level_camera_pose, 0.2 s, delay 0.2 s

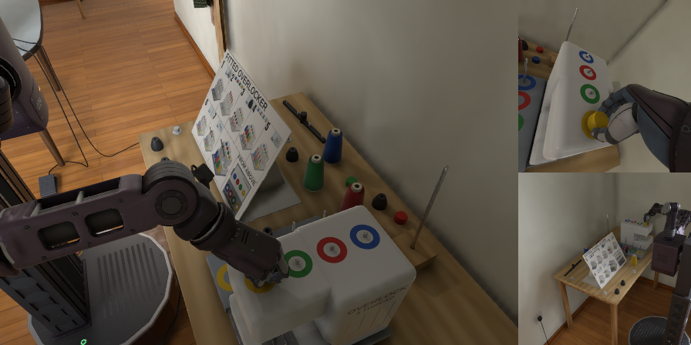R -10 494 274, 3 100 1, 97 -3 -23, 25, tips 12 19 105, 19 57 105, 5 56 104, -8 36 47, -18 35 43. Base. Camera 769, -2 72 70, 100 2 0
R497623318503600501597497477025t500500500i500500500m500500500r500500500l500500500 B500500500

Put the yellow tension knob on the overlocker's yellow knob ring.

R497625318503600501597497478009t502517495i499489497m500495498r500499501
